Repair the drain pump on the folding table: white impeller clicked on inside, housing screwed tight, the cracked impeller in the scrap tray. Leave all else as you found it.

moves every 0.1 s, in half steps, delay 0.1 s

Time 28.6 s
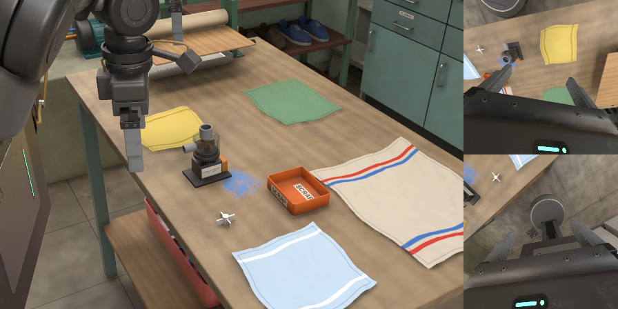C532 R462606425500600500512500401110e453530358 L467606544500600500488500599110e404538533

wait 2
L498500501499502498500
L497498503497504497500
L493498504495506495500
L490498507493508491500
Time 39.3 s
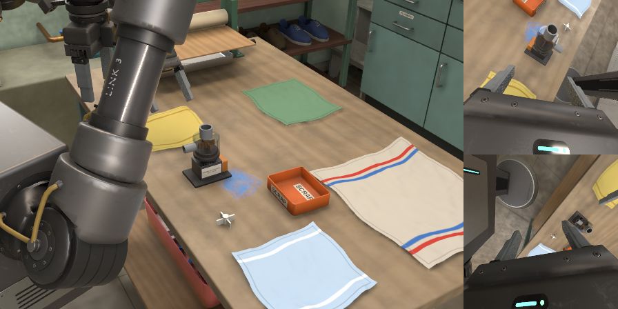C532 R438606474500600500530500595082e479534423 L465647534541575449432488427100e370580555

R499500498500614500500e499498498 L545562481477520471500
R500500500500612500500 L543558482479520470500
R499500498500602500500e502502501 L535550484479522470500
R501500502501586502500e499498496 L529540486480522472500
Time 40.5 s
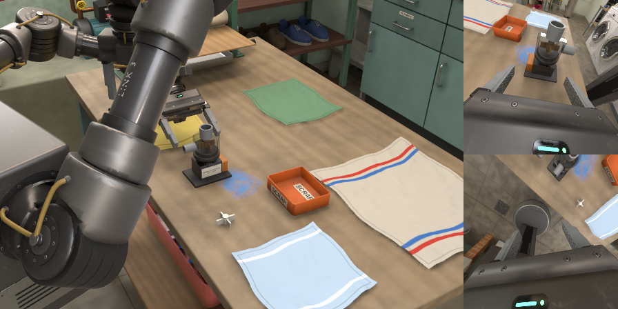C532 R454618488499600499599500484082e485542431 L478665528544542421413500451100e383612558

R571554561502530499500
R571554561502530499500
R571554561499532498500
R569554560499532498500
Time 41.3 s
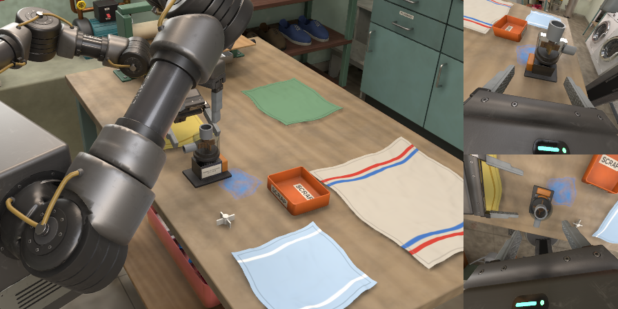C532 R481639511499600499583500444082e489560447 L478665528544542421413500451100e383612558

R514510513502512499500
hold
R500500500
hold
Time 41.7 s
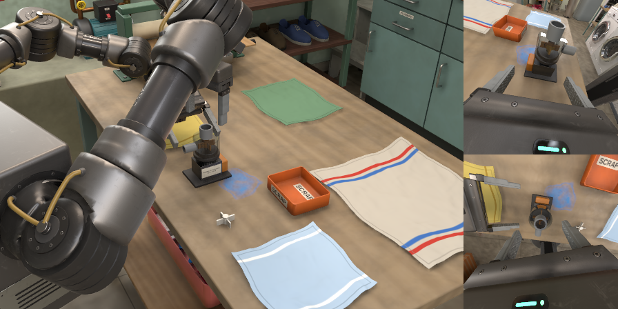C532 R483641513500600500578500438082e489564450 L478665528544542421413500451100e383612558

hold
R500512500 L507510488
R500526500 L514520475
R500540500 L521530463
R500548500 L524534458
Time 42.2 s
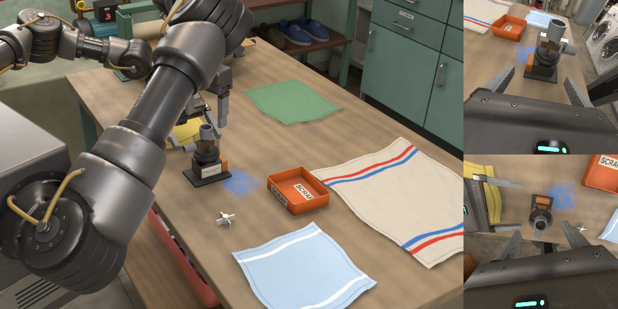C532 R483644513500600500578500438082e490565451 L479667526544542421413500451100e384613558

R498552501 L524532454
R498548501 L523526456
R500540500 L520520461
R499530498 L516516468
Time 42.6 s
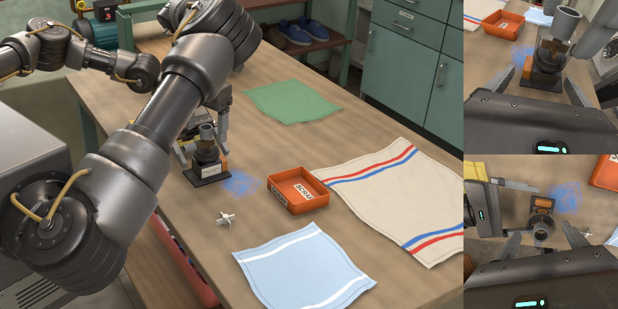C532 R483654514500600500578500438082e493571452 L484673517544542421413500451100e389618556

R500518500 L509510481
hold
R500500500
R499498498500500500469 L500498500500500500460
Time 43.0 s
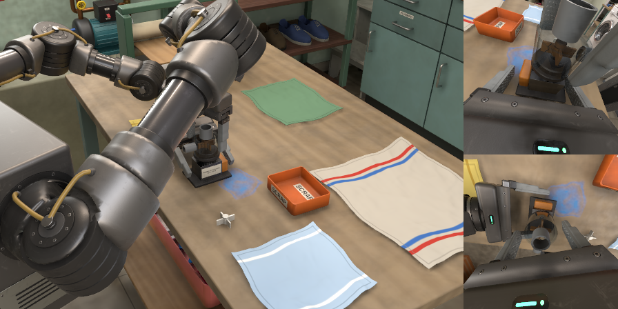C532 R483658514500600500578500438082e494574453 L486675513544542421413500451100e391620555

L500498500500500500460
R500500500 L502500499500500500460
L500500500500500500460
L500500500500500500460
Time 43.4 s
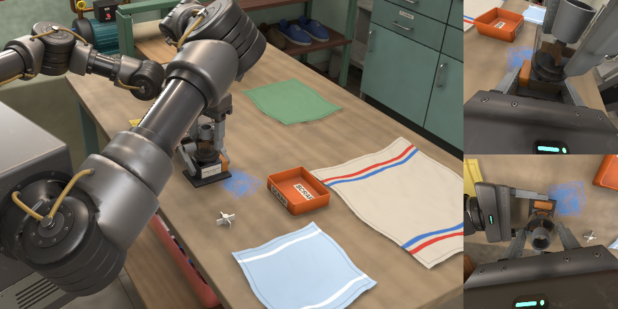C532 R483658513500600500578500438059e494574453 L486675513544542421413500451072e391619555

L500500500500500500490
L500500500500500500490
L500500500500500500490
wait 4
R500500500500468500500e489486499 L500502500
R500500500500436500500 L500504500
R500500500499406498500
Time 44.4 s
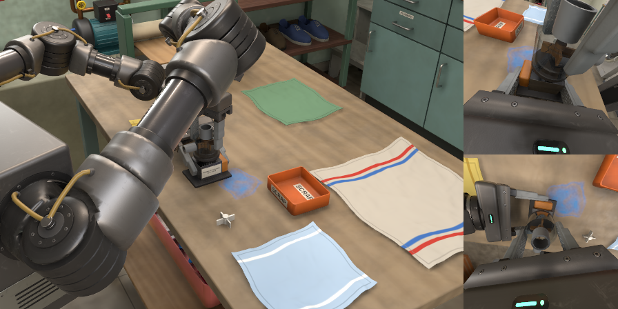C532 R483658513500600500582500443059e494573453 L486675513545542421413500451072e391620555

R500500500500394500500
R500500500500386500500e480472495
R500500500500386500500
R500500500500386500500e487484497
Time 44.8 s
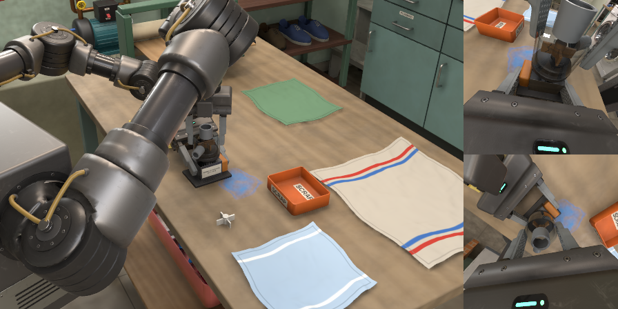C532 R483658513500600500600500509059e491568452 L486675513545542421413500450072e391620555

R500500500500386500500e498498499
R500500500500386500500e502502499
R500500500500386500500
R500500500500386500500e498496499
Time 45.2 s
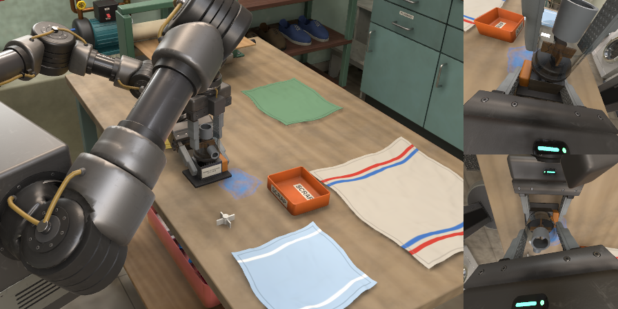C532 R483658513500600500563500577059e489567452 L486675513545542421413500451072e391620555

R500500500500386500500e502500499
R500500500502386499500e504502499
R500500500500386500500e500500500
R500500500500386500500e501500498
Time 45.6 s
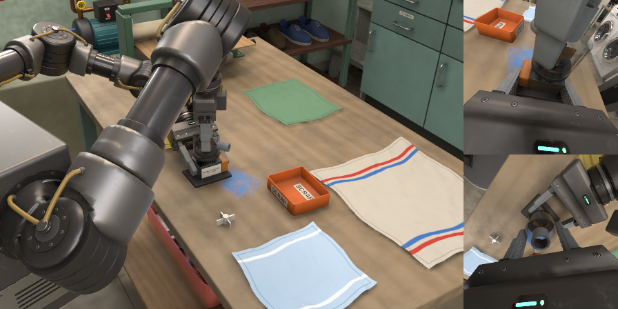C532 R483657513500600500489500599059e488566452 L486675513545542421413500451072e391620555

R500500500500386500500e503500497
R500500500500384500500e501500498
R500500500500386500500e501500498
R500500500500386500500e504502499
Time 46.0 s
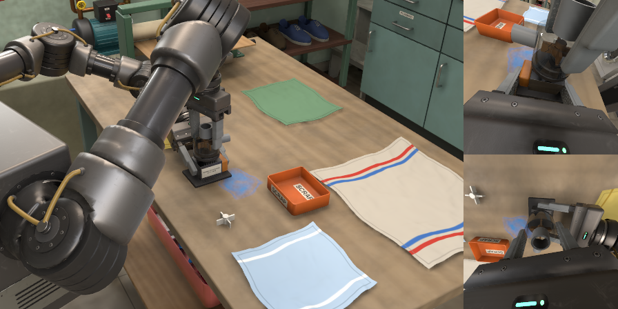C532 R483657514500600500421500562059e488566452 L486675513545542421413500451072e391620555

R500500500500388500500e504500499
R500500500500386500500e502500499
R500500500500388500500e498498499
R500500500500388500500e500500500
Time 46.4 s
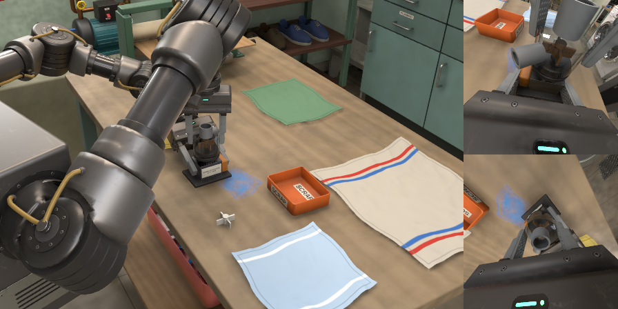C532 R483657514500600500401500487059e489566452 L486675513545542421413500451072e391620555

R500500500498386501500e500500500
R500500500498384501500e500500500
R500500500500384500500e500500500
R502500499500386500500e502502499
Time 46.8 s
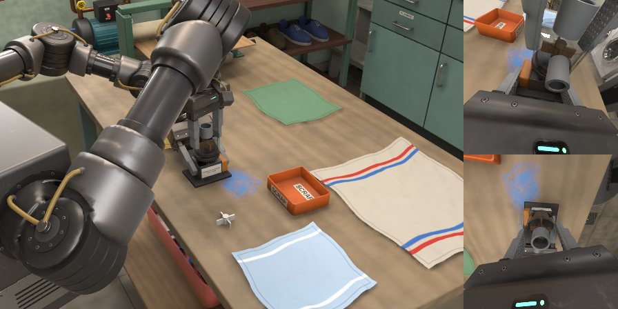C532 R483657514500600500439500421059e488566452 L486675513545541421413500451072e391620555

R500500500500388500500
R500500500500388500500
R500500500500388500500
R500500500500398500500
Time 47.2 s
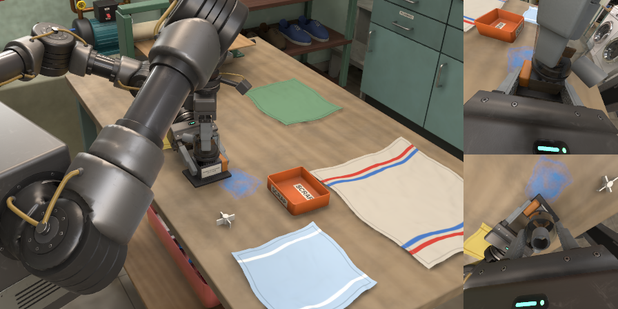C532 R483657514500600500513500401059e487564451 L486675513545541421413500451072e391620555

R500500500500416500510
R502500499500448500500
hold
hold
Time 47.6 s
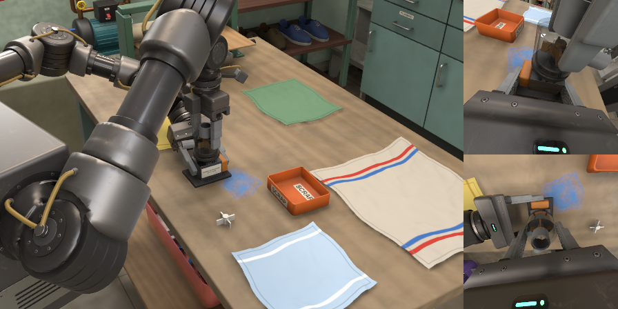C532 R483657514500600500566500425061e484561451 L486675513545541421413500451072e391620555

hold
R500490500500512500500
R500478500500524500500
R500472500500534500500
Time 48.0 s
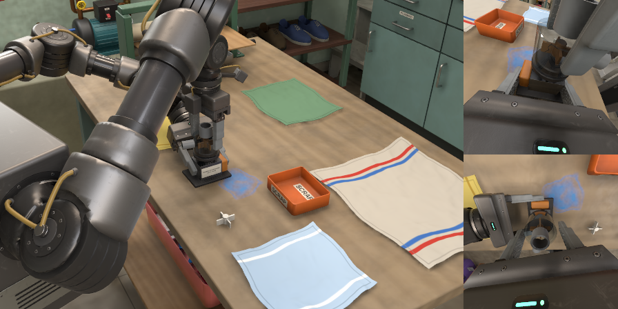C532 R483656513500600500565500424069e484561451 L486675513545541421413500451072e391620555

R500476500500542500472
R500484500500558500500
R500494500500576500500
R502500499500594500500
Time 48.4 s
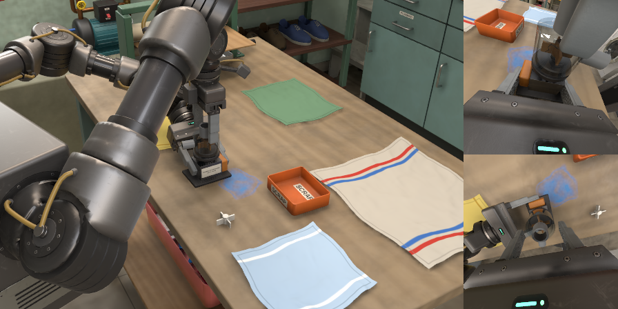C532 R483652513500600500539500408068e484560450 L486675513545541421413500451072e391620555

R502502499500610500500
R502500501500616500500
R500500500500618500500
R500500500500618500500
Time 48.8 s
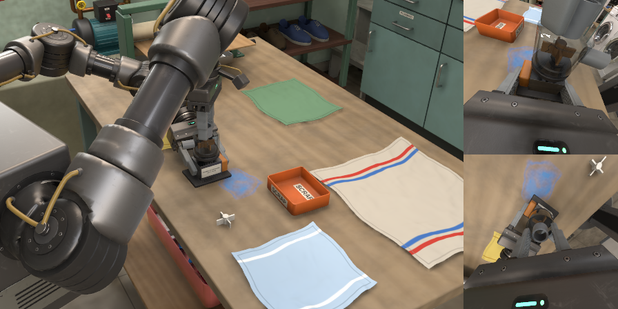C532 R483652513500600500469500405041e488564451 L486675513545541421413500451072e391620555

R500502500500618500500
R500500500500618500500
R500500500500620500500e510518506
R502500499500618500500e504506501
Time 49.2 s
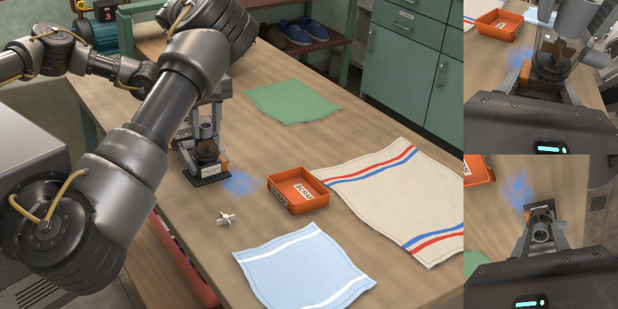C532 R483652514500600500409500459041e492569452 L486675513545541421413500451072e391620555

R502500499500618500500e500500500 L501504498
R500500500500620500500e500500500
R500500500500618500500e498498501
R500500500500620500500e500500500
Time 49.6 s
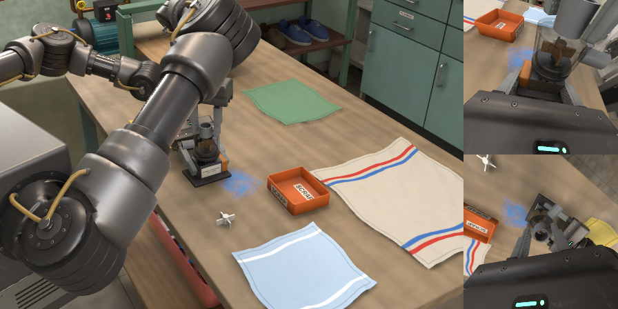C532 R483651513500600500408500539041e492570452 L486675513545541421413500451072e391620555

R502500499500620500500e500502500
R502500499500620500500e500500500
R502502499500620500500e499498498
R500500500500620500500e500498500
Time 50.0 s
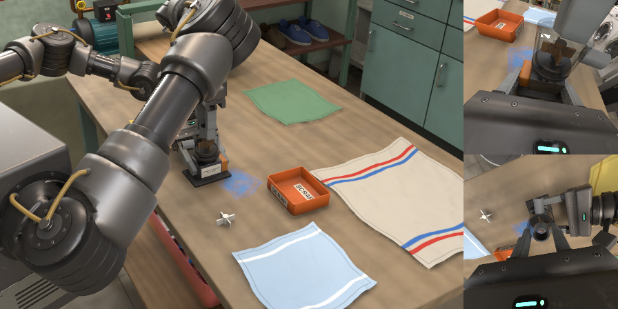C532 R483651513500600500466500594041e492570452 L486675513545542421413500451072e391620555

R500500500500620500500e500500500
R500500500500618500500e500500500
R500502500500618500500e500502500
R500500500500618500500e500500500
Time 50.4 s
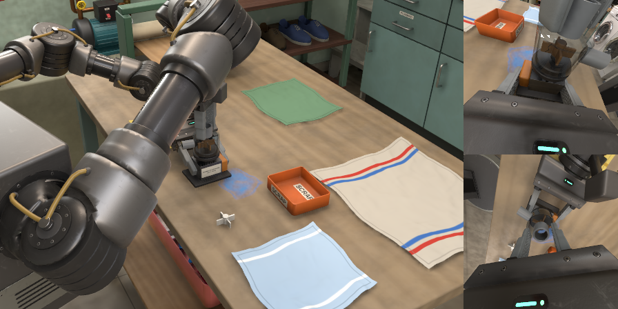C532 R483652513500600500547500588041e492570452 L486675513545541421413500451072e391620555

R502500499500620500500e500500500
R502500499500620500500e499498498
R502500499500620500500e502502499
R500500500500620500500e500500500
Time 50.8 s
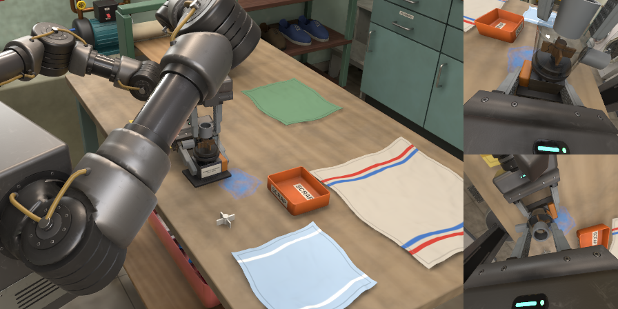C532 R483652513500600500597500526041e492570452 L486675513545541421413500451072e391620555

R500500500500616500500
R500500500500604500500
R502500499500586500500e509516502
R502500499500552500500
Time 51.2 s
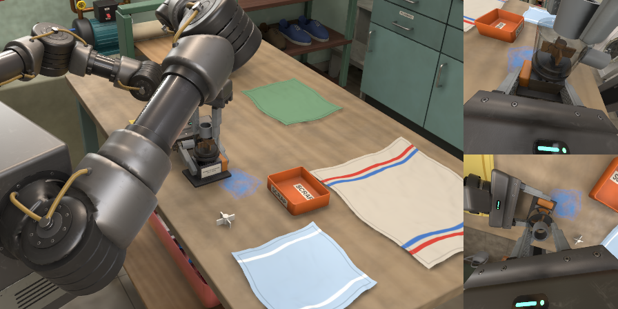C532 R483651514500600500586500449041e493572453 L486675513545541421413500451072e391620555

R500500500500522500500
hold
R500502500500500500480
hold
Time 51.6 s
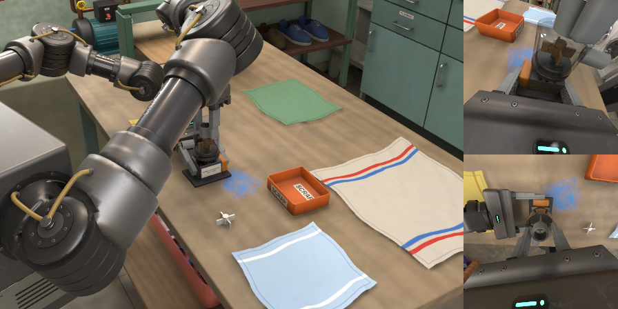C532 R483651514500600500571500430041e493573453 L486675513545541421413500451072e391620555

R502500499
hold
hold
hold
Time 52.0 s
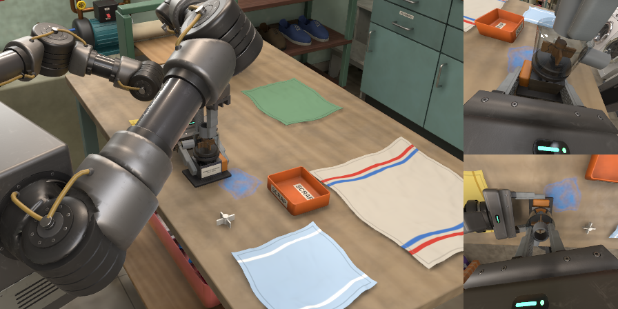C532 R483652514500600500571499430028e493573453 L486675513545541421413500451072e391620555

hold
R502500499500500500504
hold
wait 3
R502500499500468500500
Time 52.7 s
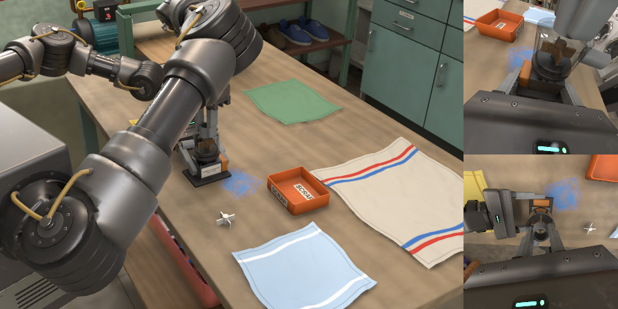C532 R483652514500600500571500430028e493573453 L486675513545541421413500451072e391620555

R502500499500434500500
R502500499500404500500e490476493
R502500499500390500500
R502500499500382500500
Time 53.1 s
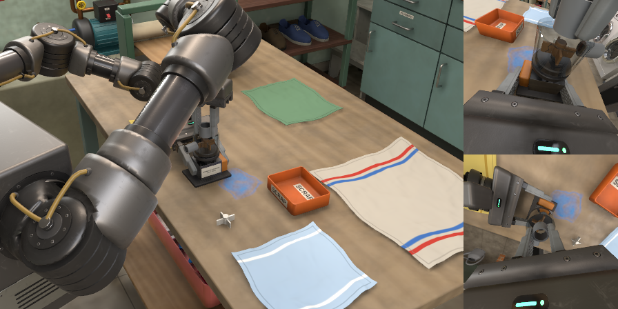C532 R483652514500600500596500470028e493571452 L486675513545541421413500451072e391620555

R502502499500380500500
R502502499500382500500e479472493
R502502499500382500500
R500502500499382498500
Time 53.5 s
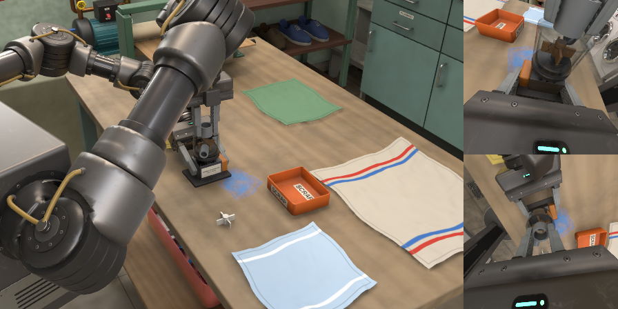C532 R483651514500600500586500550028e490566451 L486675513545541421413500451072e391620555

R499502498499382498500e485488500
R499504498500382500500e496496499
R499504498500382500500e498500501
R499504498500382500500e501504502
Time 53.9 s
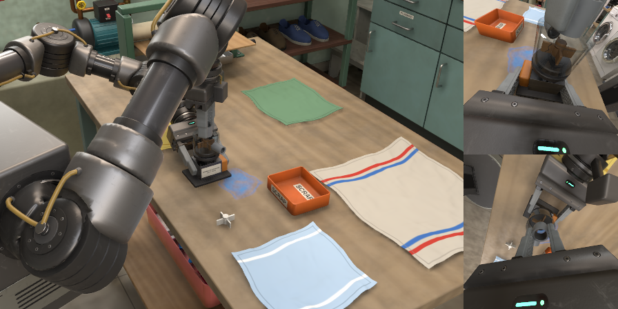C532 R483651514500600500522500597028e487562450 L486675513545541421413500451072e391620555

R499504498499382498500e501504502
R501504498500382500500e501502502
R501506498500384500500e501502502
R501506498500382500500e501502502
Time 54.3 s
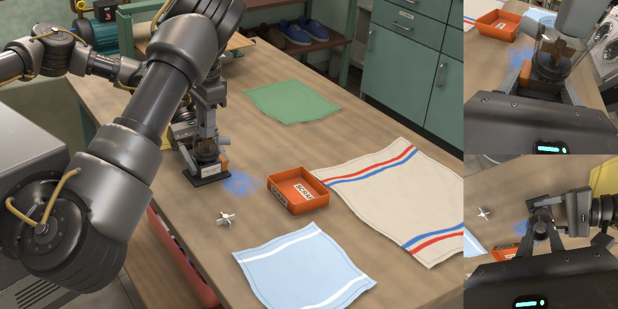C532 R483651514500600500444500583028e487562450 L486675513545541421413500451072e391620555

R499506498499384498500e499502502
R501506498500394500500e501504504
R501506498498414501500
R501506498498448501500e501504502
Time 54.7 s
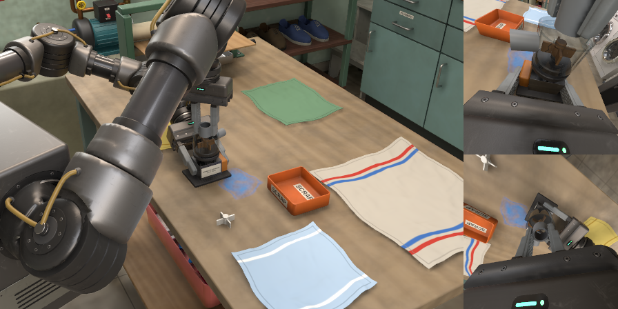C532 R483651514500600501402500522028e487562450 L486675513545541421413500451072e391620555

hold
R501506498500496500500
hold
hold
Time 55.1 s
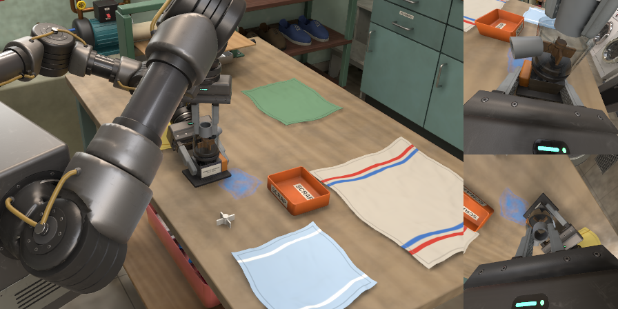C532 R483651514500600501400500506028e487562450 L486675513545541421413500451072e391620555

R501500498
R501494498
hold
hold
hold
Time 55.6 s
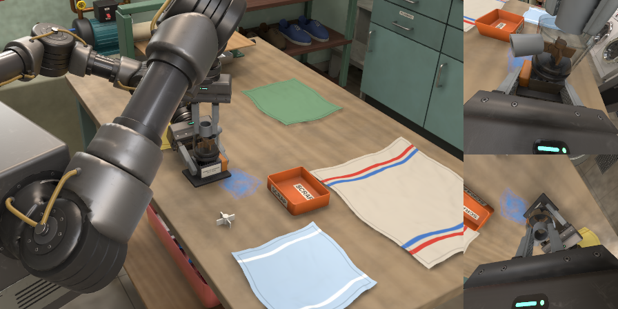C532 R483651514500600500400500506028e487562450 L486675514545541421413500451072e391620555

hold
R502486499500504500500
R502470499500510500500
R506456500500520500500
R513456503500530500500
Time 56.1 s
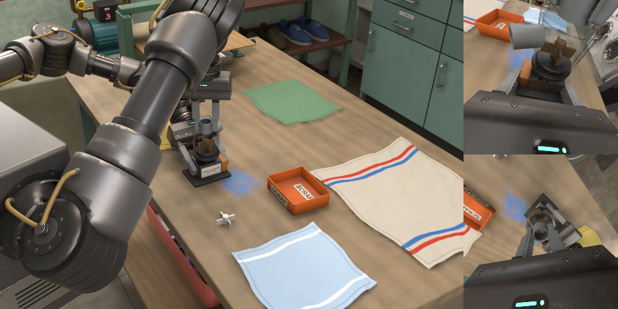C532 R483648514500600500400500509028e486561449 L486675514545541421413500451072e391620555

R534470511500536500500
R552488517500538500500
R568498520498538501500
R570502522500536500500
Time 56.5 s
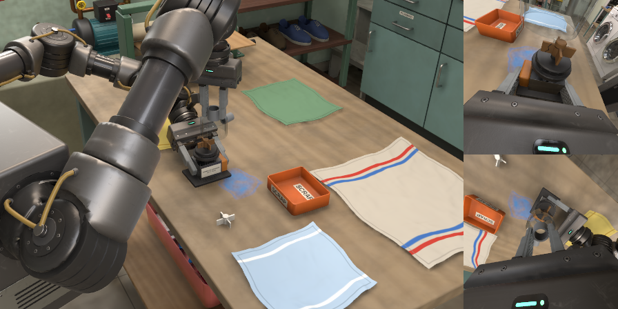C532 R489642515500600500405500532028e485560450 L486675514545541421413500451072e391620555

R570504522499538498500
R566508521499538498500
R559520519500538500500
R546534514502536499500
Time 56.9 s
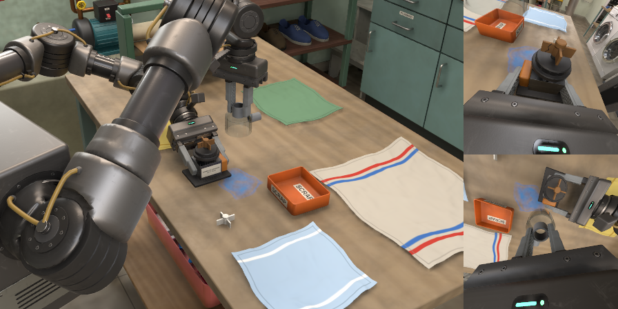C532 R503642520500600500417500555028e484568456 L486675514545541421413500451072e391620555

R529558508500536500500
R515574502500536500500
R504582501500536500500
R502578499499532498500
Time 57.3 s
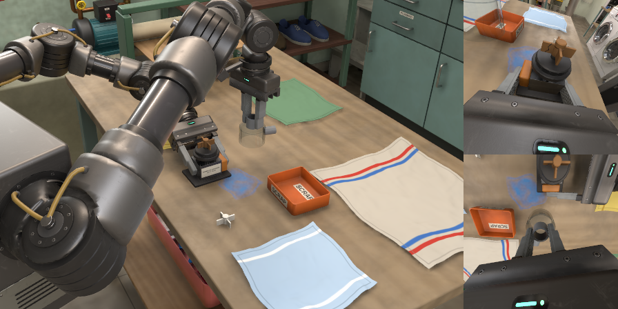C532 R509653522499600500434500575028e487579459 L486675514545541421413500451072e391620555

R499562498499524498500
R500540500500516500500
R500518500
R502506499502504499500
